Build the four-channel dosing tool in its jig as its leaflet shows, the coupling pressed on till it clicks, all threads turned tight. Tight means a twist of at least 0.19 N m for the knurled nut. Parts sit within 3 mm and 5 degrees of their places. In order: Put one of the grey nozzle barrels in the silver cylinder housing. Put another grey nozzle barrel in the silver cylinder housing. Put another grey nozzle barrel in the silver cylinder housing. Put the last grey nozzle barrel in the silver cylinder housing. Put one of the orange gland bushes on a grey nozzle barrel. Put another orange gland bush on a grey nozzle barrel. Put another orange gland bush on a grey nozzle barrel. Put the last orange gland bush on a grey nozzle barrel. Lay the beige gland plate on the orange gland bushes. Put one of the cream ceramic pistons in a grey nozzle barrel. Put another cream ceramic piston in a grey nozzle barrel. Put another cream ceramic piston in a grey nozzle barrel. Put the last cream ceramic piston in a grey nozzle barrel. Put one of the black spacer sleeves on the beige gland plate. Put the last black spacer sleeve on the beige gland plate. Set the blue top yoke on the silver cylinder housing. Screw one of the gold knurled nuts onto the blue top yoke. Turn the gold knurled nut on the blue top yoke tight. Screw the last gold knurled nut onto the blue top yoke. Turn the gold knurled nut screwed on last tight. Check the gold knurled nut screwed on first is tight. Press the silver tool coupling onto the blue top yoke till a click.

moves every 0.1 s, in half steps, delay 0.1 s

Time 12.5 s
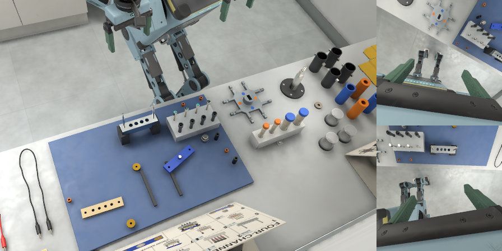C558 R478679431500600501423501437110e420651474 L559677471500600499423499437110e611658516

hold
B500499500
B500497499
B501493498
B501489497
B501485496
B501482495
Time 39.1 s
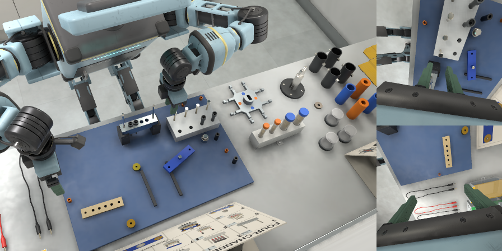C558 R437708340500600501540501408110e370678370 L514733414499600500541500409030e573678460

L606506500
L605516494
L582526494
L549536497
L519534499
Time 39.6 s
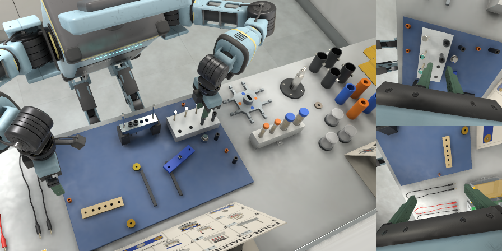C558 R437708340500600501540501408110e370678370 L539737413499600500541500409030e583685476

L505518498
hold
hold
hold
L498508499e501496503
L498518499497498501500
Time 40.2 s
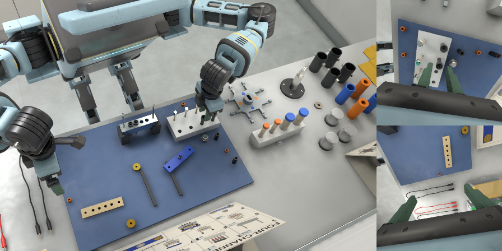C558 R437708340500600501540501408110e370678370 L541741413500600500541500409030e584688477

L498522499
L498520499
L500512500
hold
hold
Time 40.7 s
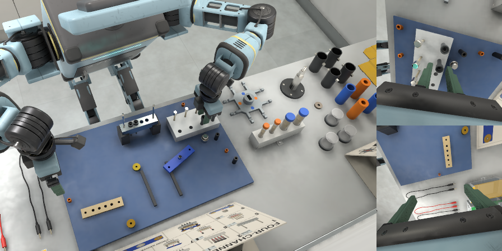C558 R437708340500600501540501408110e370678370 L540745413499600499542499409030e585689477

hold
L500500500500500500483
hold
hold
hold
L500488500
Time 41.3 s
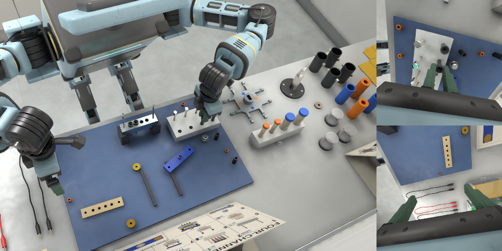C558 R437708340500600501540501408110e370678370 L540745413499600499542499409016e585689477

L500468500
L498448499
L498434499
L487428491e484464487
L465430472502500501500e471456464
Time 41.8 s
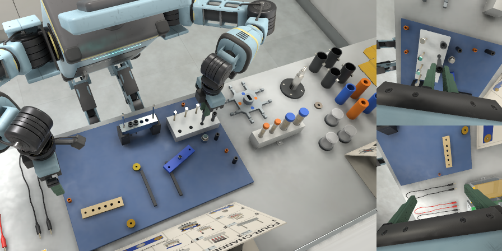C558 R437708340500600501540501408110e370678370 L540733413499600499542499409016e584685477

L436446462
L416470462
L402486471500502500500
L397490484
L395490492e448472448
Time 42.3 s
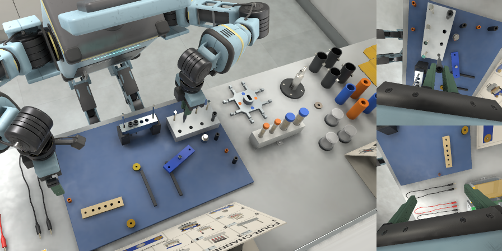C558 R437708340500600501540501408110e370678370 L520723405499600500541500409016e573676463

L394492499e447470454
L395494501
L399498503
L415504503
L443516501
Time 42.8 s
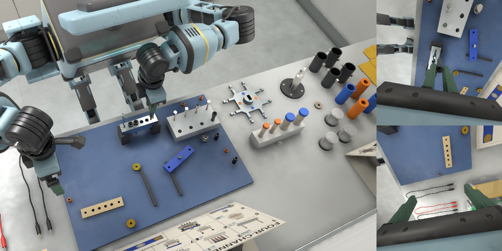C558 R437708340500600501540501408110e370678370 L493722405499600500541500409016e558670449

L472518501
L491510500
hold
hold
L502506501
L502514501
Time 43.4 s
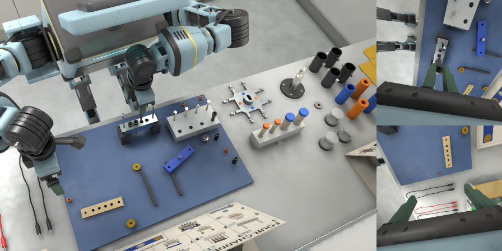C558 R437708340500600501540501408110e370678370 L487724405499600500541500409016e553670445

L502516501
L500518500
L500528500
L500540500
L500546500e499512493
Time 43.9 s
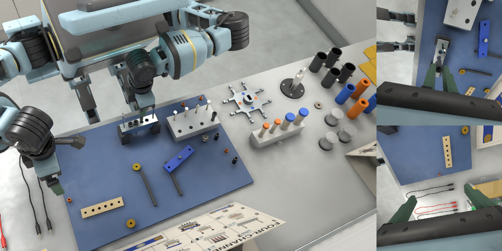C558 R437708340500600501540501408110e370678370 L487729405499600500541501409016e554672444

L500546500
L500544500
L500544500
L500532500
L498516499
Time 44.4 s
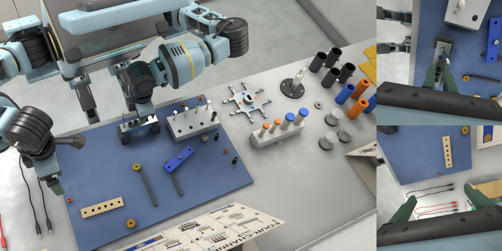C558 R437708340500600501540501408110e370678370 L487741405499600500541501409016e555677442

L500506500
hold
hold
L500504500500500500514
hold
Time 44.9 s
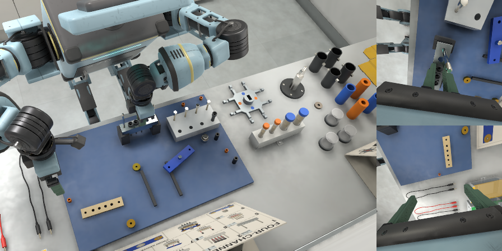C558 R437708340500600501540501408110e370678370 L487743405499600500541500409016e555678442

hold
hold
L500496500
L502478501
L509458505
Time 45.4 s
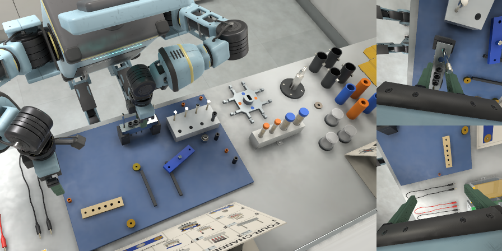C558 R437708340500600501540501408110e370678370 L487743405499600500541500409030e555678442

L531442514
L553440524
L575460533
L589486540e566502571
L598504538e565510575
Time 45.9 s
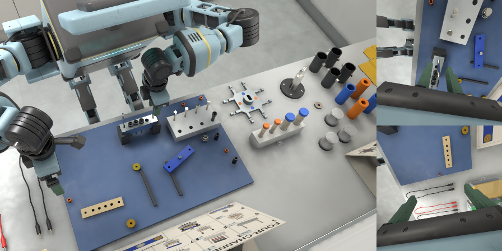C558 R437708340500600501540501408110e370678370 L500731411499600499541500409030e563674451

L599510534
L600512525
L602514517
L603514511
L604514505501500498500e531522561
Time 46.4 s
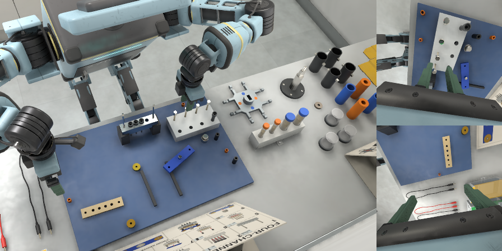C558 R437708340500600501540501408110e370678370 L527734418498600499541500409030e580680472

L602516499
L594520498
L566526499
L537528499
L514518499
